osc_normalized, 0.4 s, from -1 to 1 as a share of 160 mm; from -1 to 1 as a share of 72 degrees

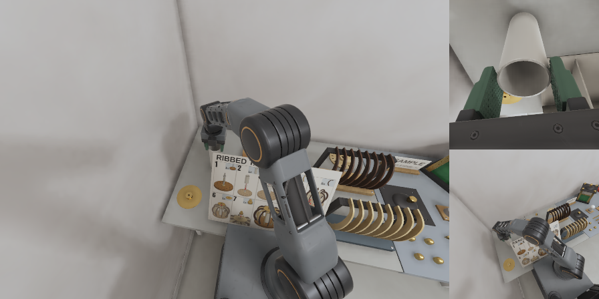R 478 301 151, 0 0 -100, 3 -100 0, 55. Base. Camera 14 179 737, 61 10 -79, 17 -99 0

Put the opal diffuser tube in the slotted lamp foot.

[0.023, -0.061, 0.296, 0.000, 0.000, 0.000, -0.05, 0.000, 0.000, 0.000]
